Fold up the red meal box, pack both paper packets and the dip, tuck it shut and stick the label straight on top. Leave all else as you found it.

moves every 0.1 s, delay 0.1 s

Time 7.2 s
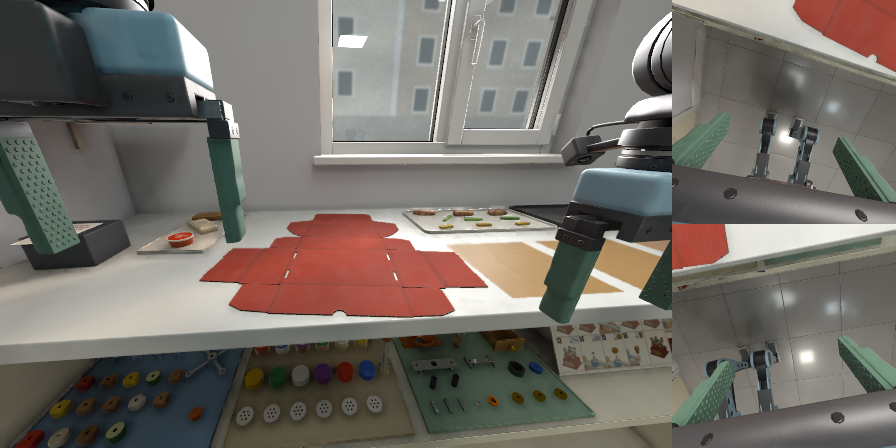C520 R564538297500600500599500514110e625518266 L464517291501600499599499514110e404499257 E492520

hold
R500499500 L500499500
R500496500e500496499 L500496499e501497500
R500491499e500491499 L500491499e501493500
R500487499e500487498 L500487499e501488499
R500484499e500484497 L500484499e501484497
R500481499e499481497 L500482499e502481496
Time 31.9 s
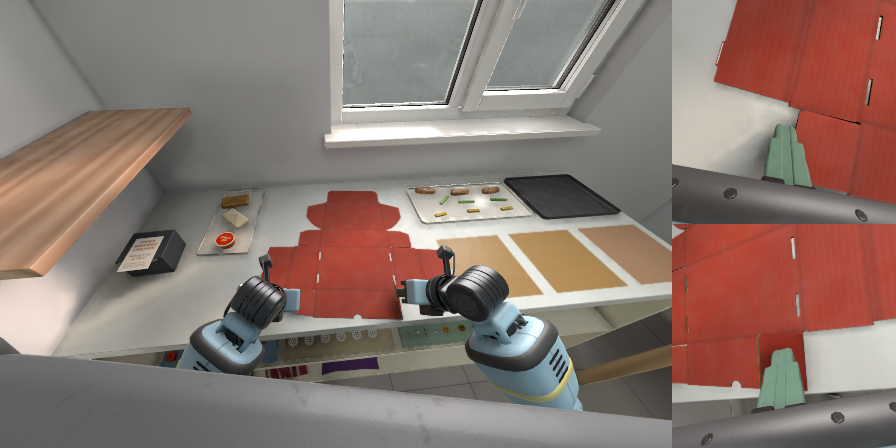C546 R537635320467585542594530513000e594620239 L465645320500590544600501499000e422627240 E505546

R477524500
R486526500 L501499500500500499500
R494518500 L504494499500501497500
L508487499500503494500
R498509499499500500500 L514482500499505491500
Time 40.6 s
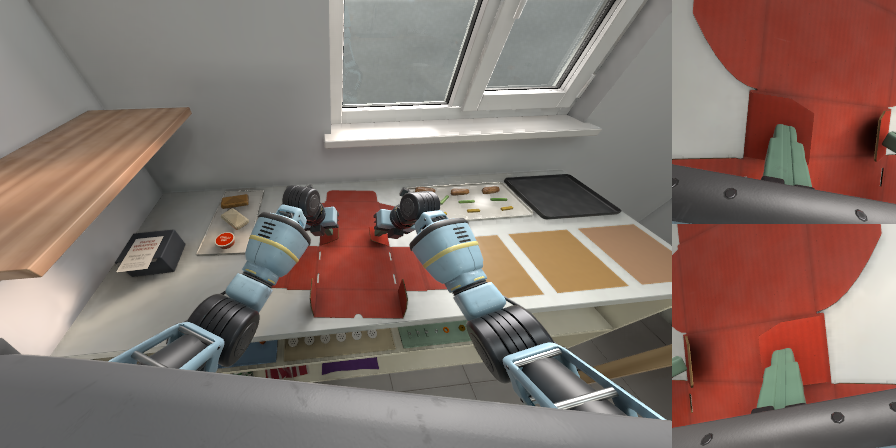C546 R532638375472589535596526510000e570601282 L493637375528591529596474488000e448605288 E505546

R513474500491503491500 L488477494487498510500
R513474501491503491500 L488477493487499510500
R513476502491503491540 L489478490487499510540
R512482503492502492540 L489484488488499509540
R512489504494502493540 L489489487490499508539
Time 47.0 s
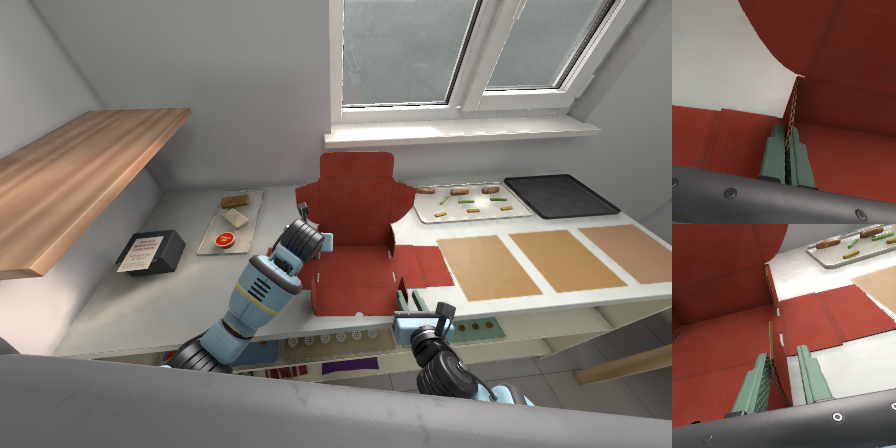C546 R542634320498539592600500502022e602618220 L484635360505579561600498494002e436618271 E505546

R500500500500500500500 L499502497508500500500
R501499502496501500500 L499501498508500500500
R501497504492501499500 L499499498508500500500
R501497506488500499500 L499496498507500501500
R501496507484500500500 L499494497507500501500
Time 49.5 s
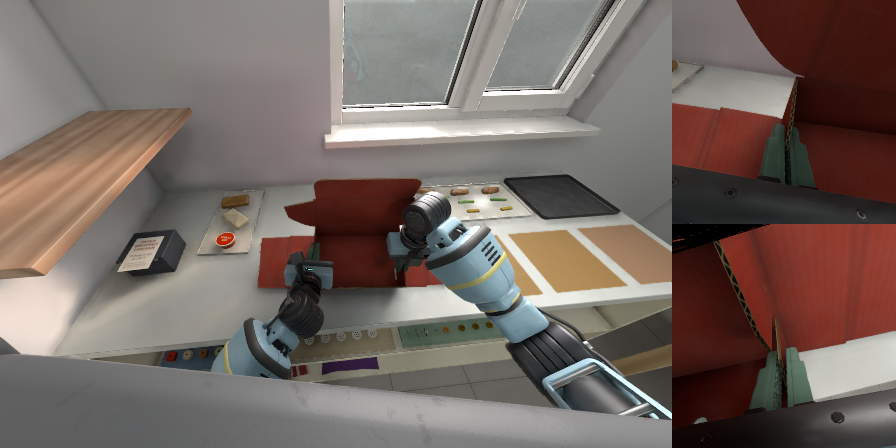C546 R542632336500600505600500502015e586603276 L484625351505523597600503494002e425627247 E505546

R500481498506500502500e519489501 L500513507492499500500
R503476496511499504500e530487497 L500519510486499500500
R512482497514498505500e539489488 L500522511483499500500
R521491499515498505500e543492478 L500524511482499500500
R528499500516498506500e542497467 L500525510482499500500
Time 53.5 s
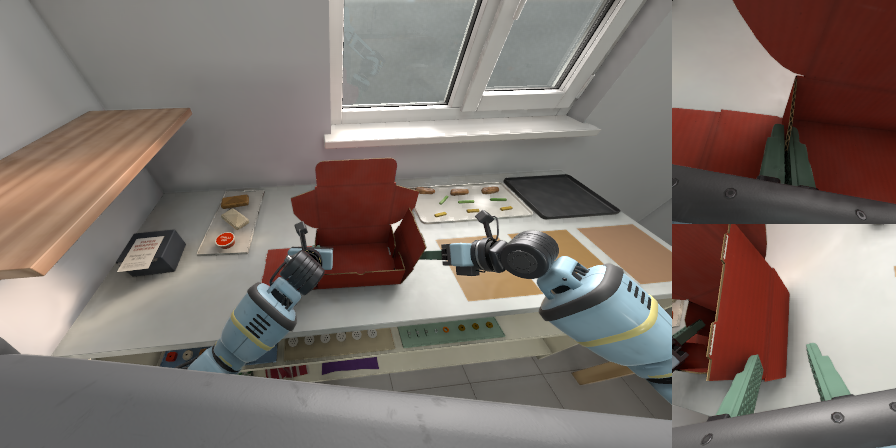C546 R557621341448571547585542530055e625591249 L484637357505564577600499495002e430623261 E505546

R480494517497497505500
R471500513
R470507509
R472512506
R475515505500502498500
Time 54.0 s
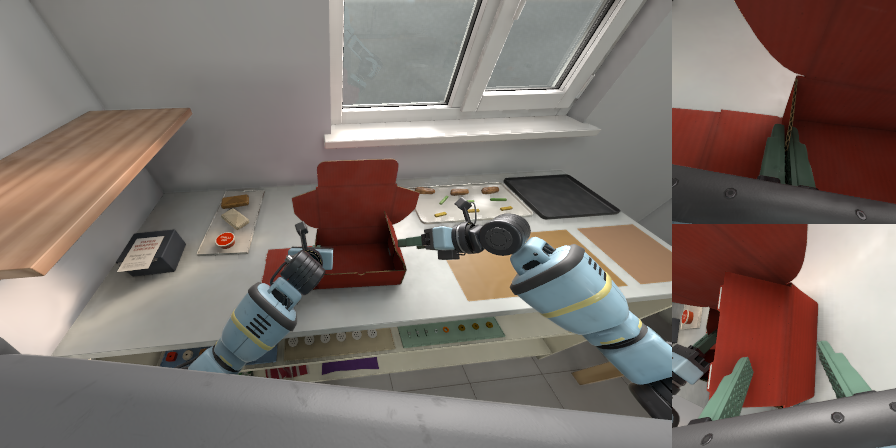C546 R545621348442570542581548532070e617594259 L484637357505564577600499495002e430623261 E505546

R478517505499504495497
R483516504498506491500
R488513503498508487494
R494510504498509485500
R498511504498510484493
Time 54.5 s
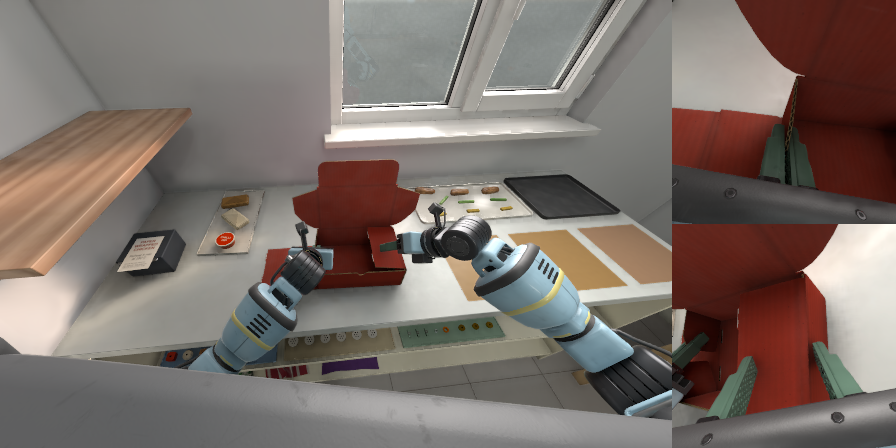C546 R537627350458578546591536523061e608598265 L484637357505564577600499495002e430623261 E505546

R500515504498510484500
R499518504499509485494
R501518506499508485500
R500519508499508486493
R504520511500508488492
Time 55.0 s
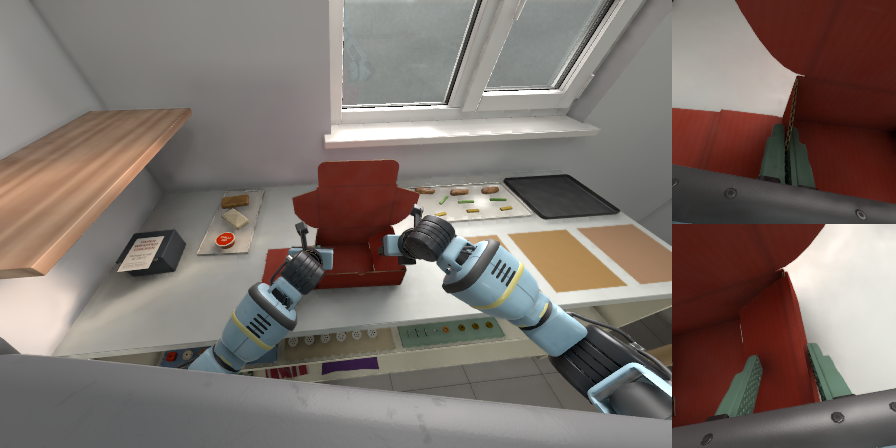C546 R538633352492586550600506506045e599598273 L484637357504564577600500495002e430623261 E505546

R506521511500506490493e486500509
R509519508499505491500
R508516504499504493493
R508510502
R508507501500501499493
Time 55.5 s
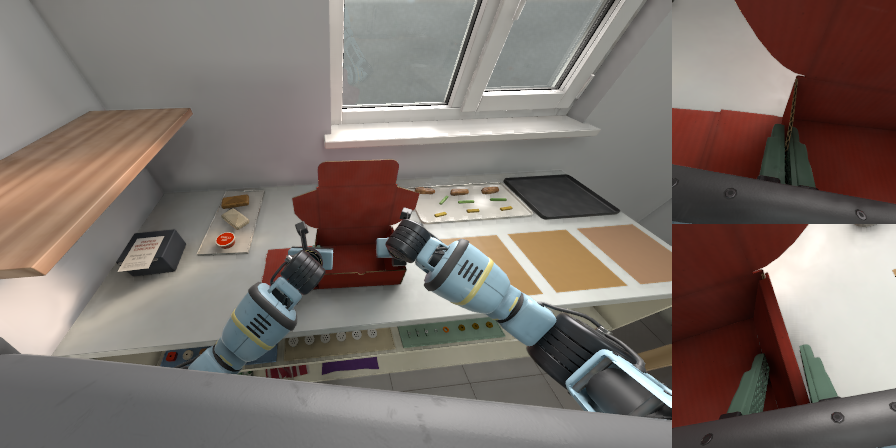C546 R541639356510586550599491497034e593598278 L484637357504564577600500495002e430623262 E505546

R511505501
R512502500
R513499500499502497493
R513497501499502497493
R511498501
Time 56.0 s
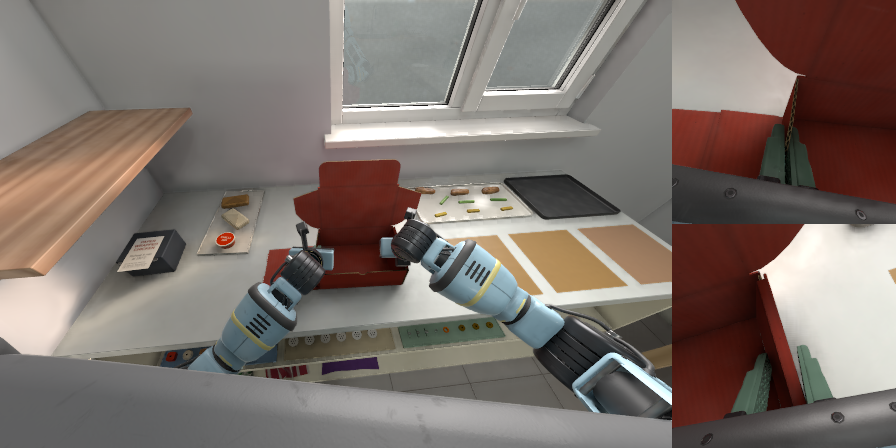C546 R543638355508586550600492497028e595598276 L485637357506564577600498493002e430623261 E505546

R509500501500501497493
hold
R507502501499502497493
hold
R507502501
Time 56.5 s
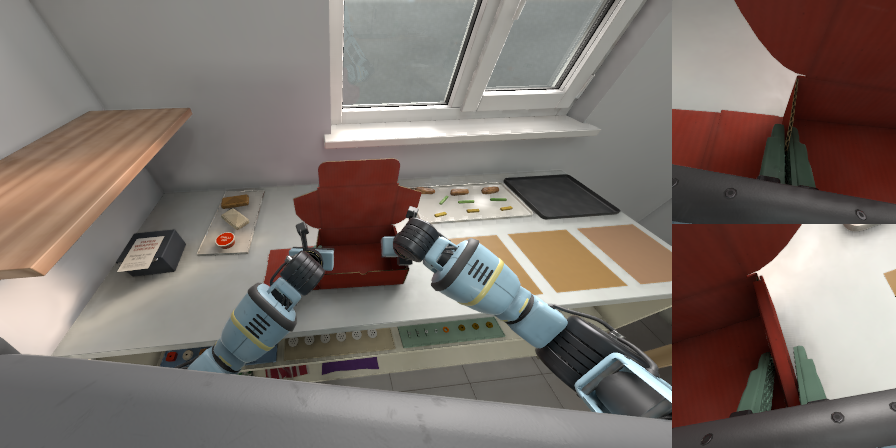C546 R543638355508586550600492497022e595598276 L485637357507564577600498493002e430623261 E505546

R507502501499502497493
R506502501499502497490
R505502501499502497490
R503502501499502497491
R500501501499502497492
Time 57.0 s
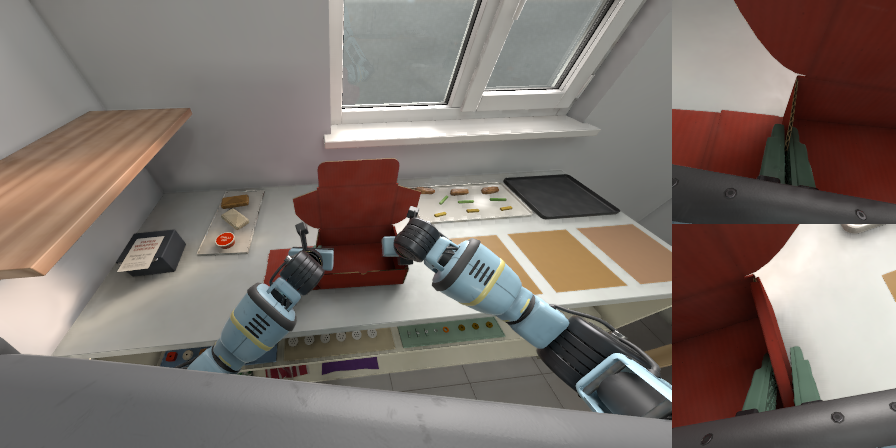C546 R544637355508586551600492498014e596598276 L485637357507564577600498493002e430623261 E505546

R499500501499502497493
R499501501499503497493
R499502501499503497493
hold
hold
R500504501499504497509 L497509500498498503509
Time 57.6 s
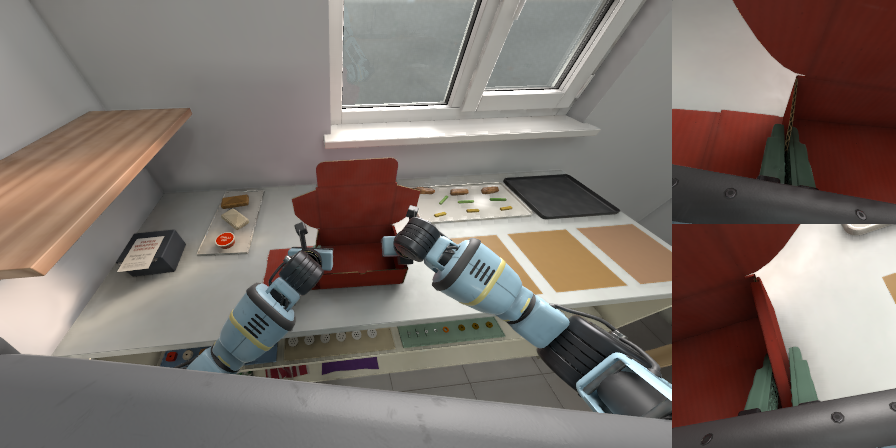C546 R543637355508586551600492499013e596598276 L485637357507564577600497493002e429623261 E505546

R500506501
R500509501499503497500 L498509500499499502509
R499509501499501499509 L498508500500499501517
R499510500 L502508500
R498510500500501499509 L506506500500500500500
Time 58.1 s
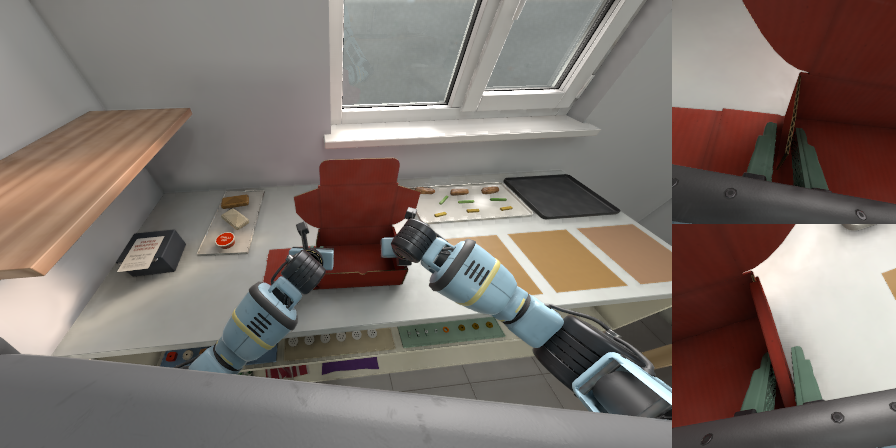C546 R544639356510586550599490497017e594598276 L484638357504565576600500494020e430623262 E505546

R498515500 L510506500
R497518500500501500509 L511505499
R497519499 L506504499
R498518499500501499509 L502501500
R498519499 L500497500
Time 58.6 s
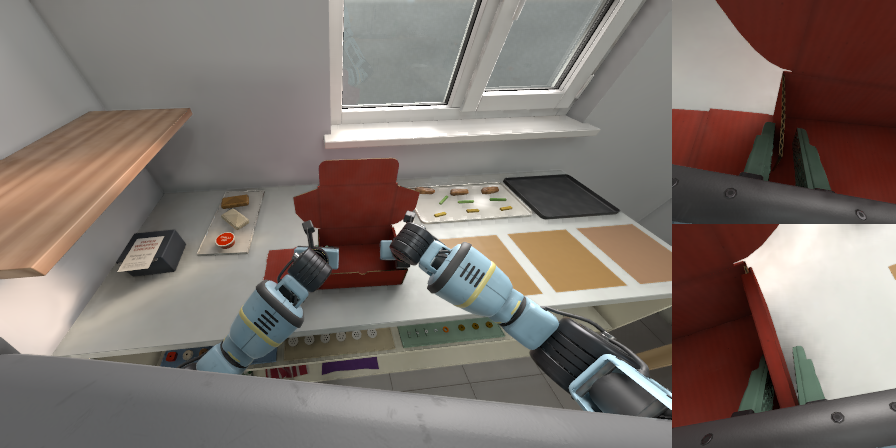C546 R544643356510586549599490496021e593599276 L488637357505566575600500493020e433623263 E505546

R498520500501500499510 L499495501
R498520500502500499504
hold
R499521500
hold
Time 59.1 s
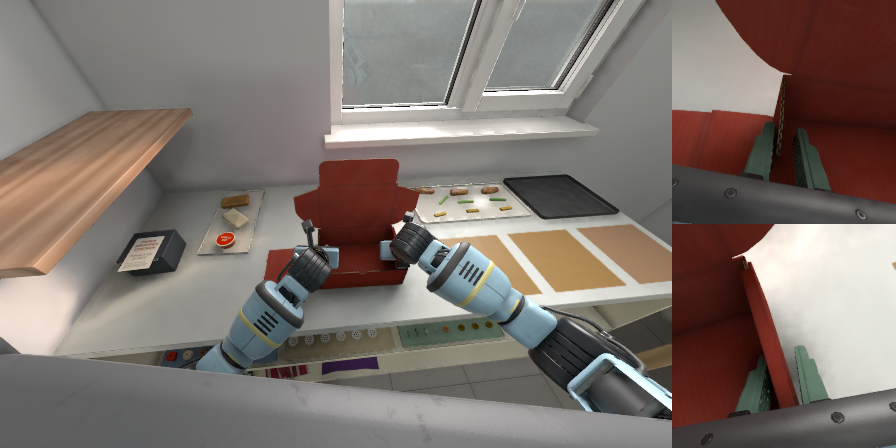C546 R544644356510587548599490497024e593599277 L488636357505565576600500494020e434623263 E505546

R499522501
hold
hold
hold
hold
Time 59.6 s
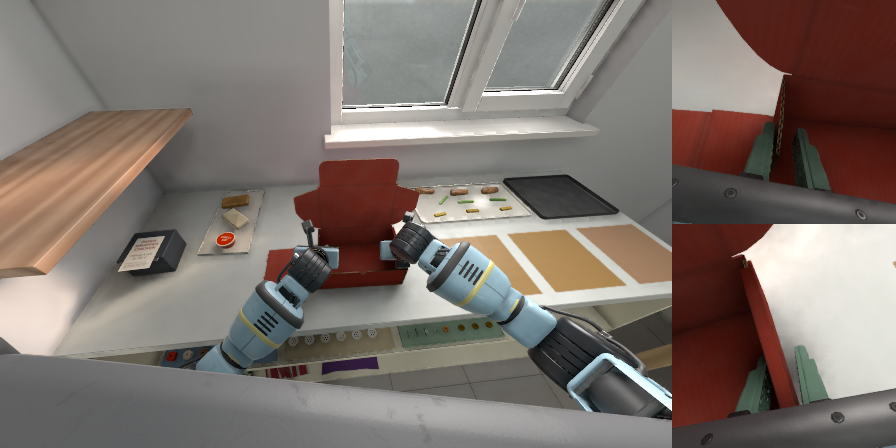C546 R544644356510588547599490497024e593599277 L488636357505565576600500494020e434623263 E505546

L500500504
L500500505
hold
hold
hold
R498508507504497502497e505500497
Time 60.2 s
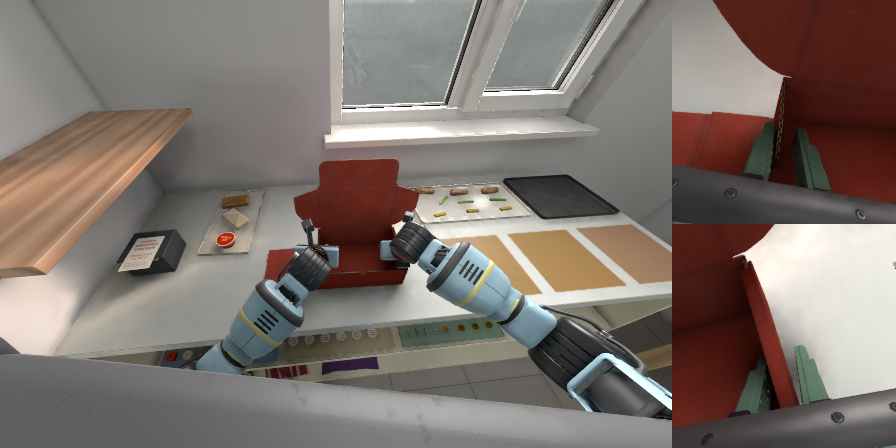C546 R544644356510588547599490497024e593599277 L488636358505565576600500494020e434622264 E505546

R498497508504493505496
R501494495504493506500
R502496475502495506500 L501498500
R502501470501497504500 L501490497500500499500
R501505477501499502493 L499480495500501498500e496497504
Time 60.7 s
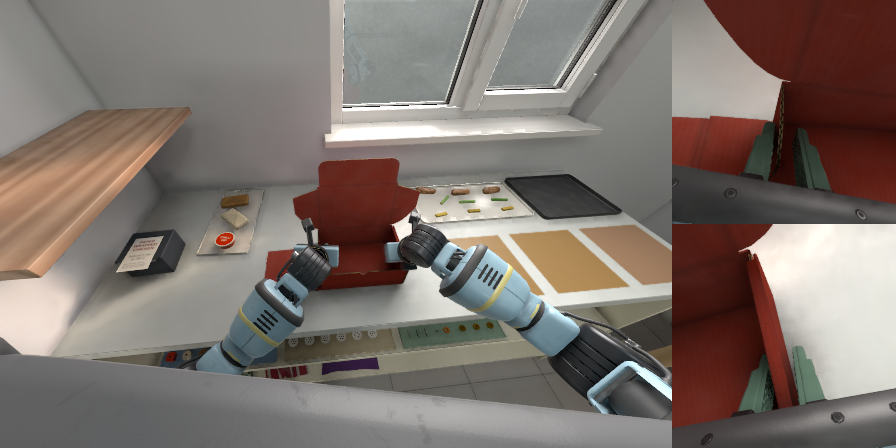C546 R544641351499587549600498506020e600599271 L488635357505565576600500494020e434622262 E505546

R499506486 L494475490499502497500e490498502
R498506490499502501495 L487476483498503497500
R496504491499503500500 L478484474499504497500
R495504491500504500497 L472493468499505497500
R493504491500504503500 L468502465499505496500
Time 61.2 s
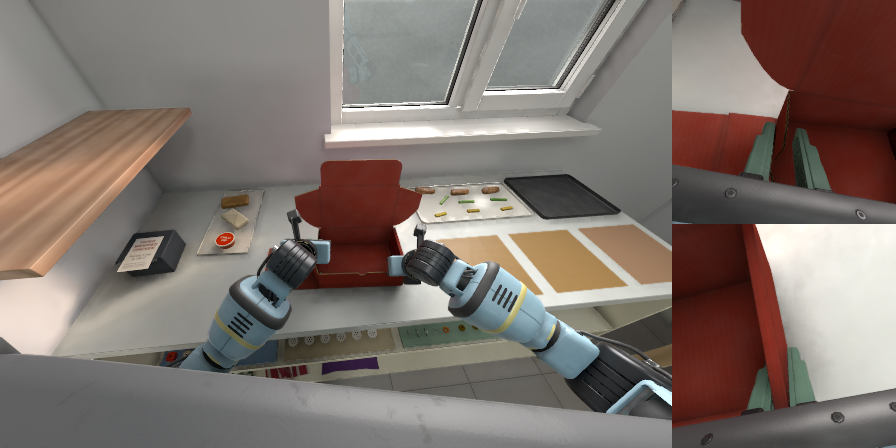C546 R543643343498587550600500504010e603601267 L483623350511565575599495490020e427623261 E505546

R493504491499504505497 L466507464499506496493
R495504492499504507497 L468514463499506497500
R496504493500504508497 L472519465499505497493
R497504494500503508497 L479526470498504497495
R497504495500502507497 L485531478498503497497e471489466
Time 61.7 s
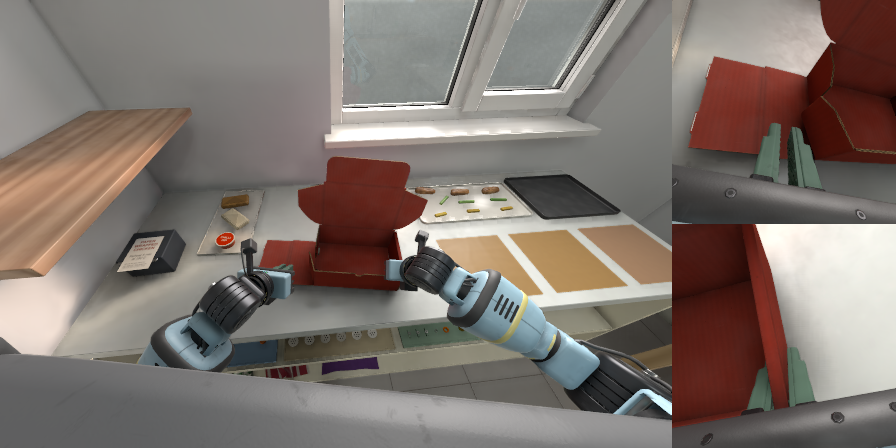C546 R541643340494586550600509497009e603603264 L466628331524565572597487480009e404622240 E505546

R498504497500501504497 L492533491499502497497e482492479
R499504499500501501497 L496530503499501498500e494497492
R499504500500500500497 L499521514499501499500
R499504500500500500497 L501511521
R499504500500500500497 L502504521
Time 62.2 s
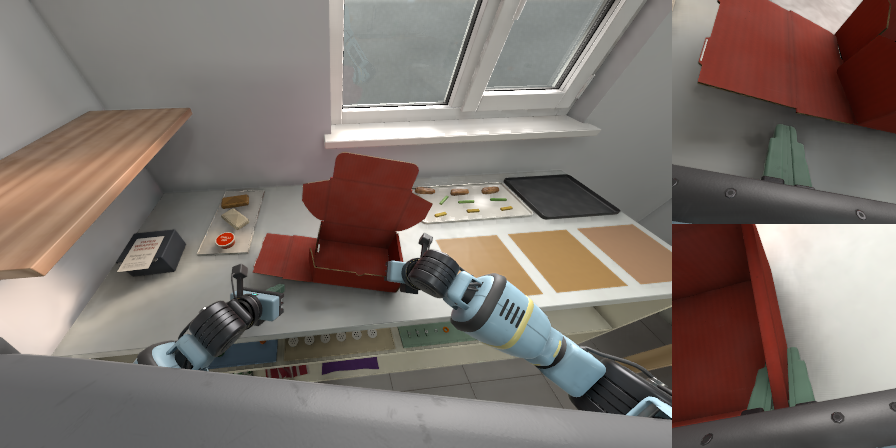C546 R540643338491586551599514495009e604604262 L462642328529566569596482476000e397619231 E505546

R499505500500500499500 L502500518499500500500
R498508500499500496497 L503495510
R498511499499500493500 L505491503498500499500
R497514499499499491500 L507487499497501499500
R497516499499499492500 L510481499497502498500
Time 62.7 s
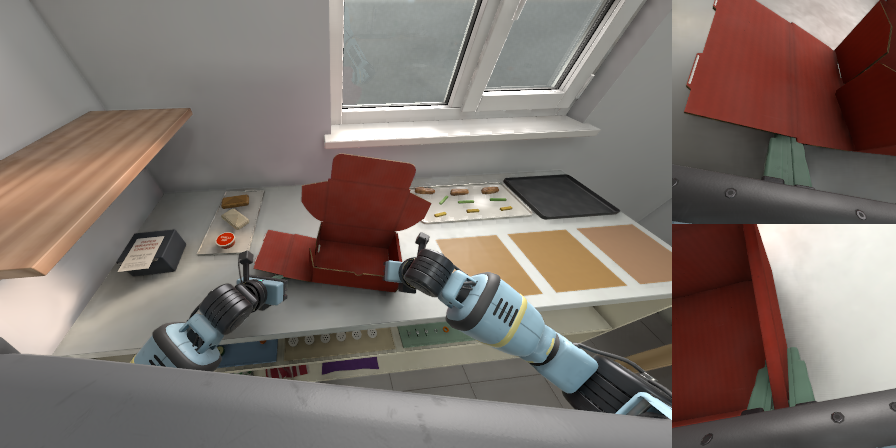C546 R540643339496586551599508494009e602604264 L463641335530567568595482477000e399620239 E505546

R498515499498500493500 L515475499495504496500
L517472501492505494512
L513471506491507492500
L507472510491508490534
L502474514492509489500
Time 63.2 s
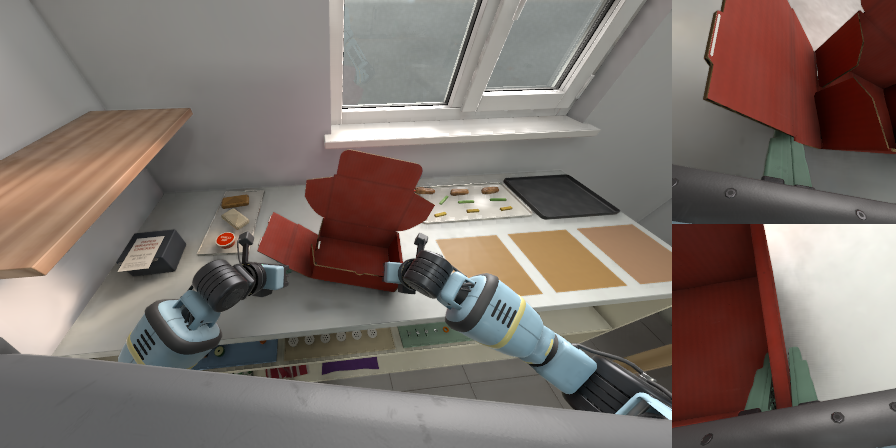C546 R540643339494585552599509496013e602605263 L467630336538572558592472473000e399618249 E505546

R501513498 L499476517493509489540
R504513498496500487494 L502479519494508490540
L510482518495506491540
R504513497496501486493 L524487515498504494540
Re488499514 L535495510500502497529
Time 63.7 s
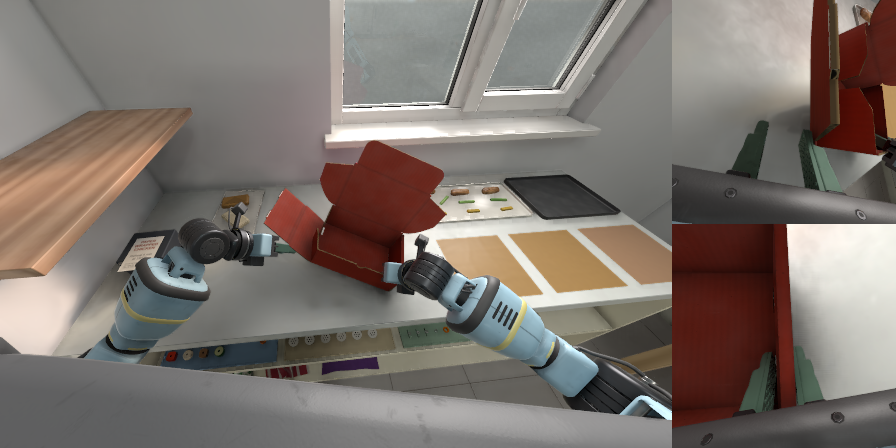C546 R539643339492585553599512496020e603605262 L467621344557571542582454467040e397613262 E505546

R498514497496500486493 L543505503500502498500
L547514498
R500514499496500488493 L528515504501498502500
R498513499 L529519500499498504500
L530520498498497509500
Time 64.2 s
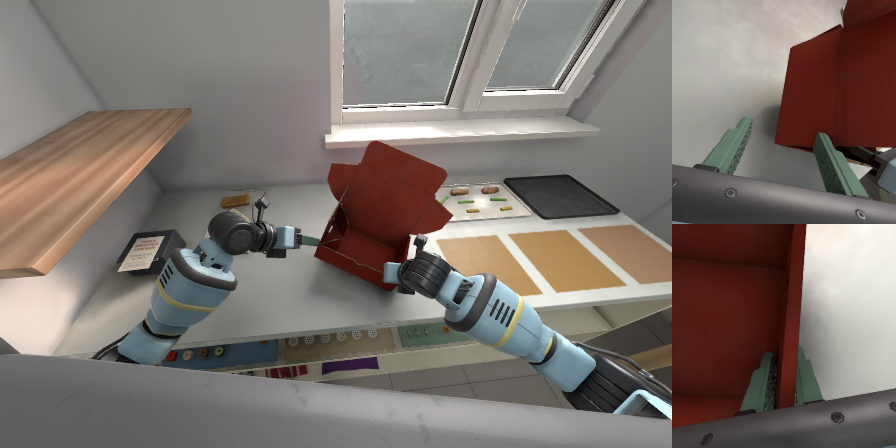C546 R541644339498586551600506494018e603604264 L480622349557570543582453468065e408615268 E505546

L532519496497495512497
L530518495496494514500
R500501502500500501500 L501500502500501500510
L502498500501504494500
hold
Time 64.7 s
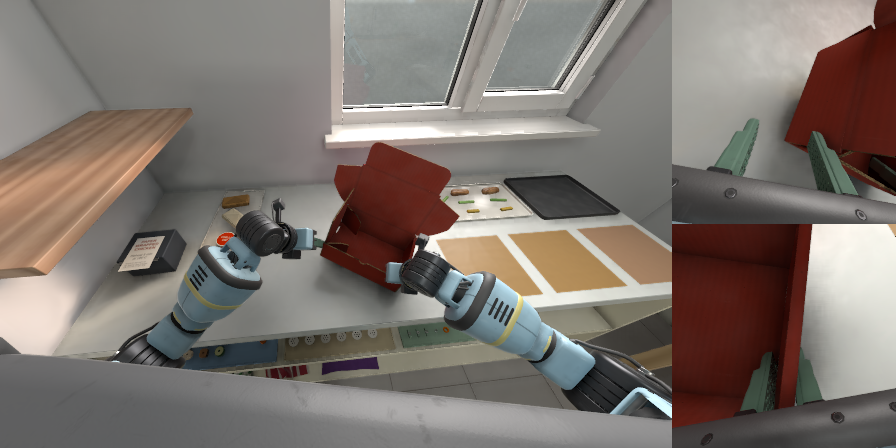C546 R544644338503587549600501491017e603603264 L482625351542578547591465477058e413615272 E505546

hold
hold
L504502498
R495501501500497499490 L502502497
R494501500 L495500490500502498500
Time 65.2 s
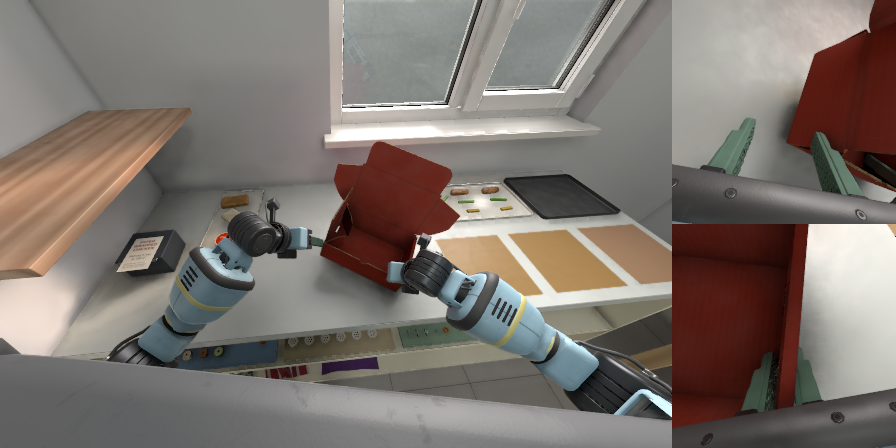C546 R544644338503587549599502490017e603603264 L481625351543576548590464477060e412615271 E505546

R494501500500497499500 L487498484500503498500
R496500500500497498500 L481496482501503497500
R498500500500498497500 L478496483501503497460
R497500499501497498494 L474496487501503498460
R498500500501498498495 L472495491501503498460
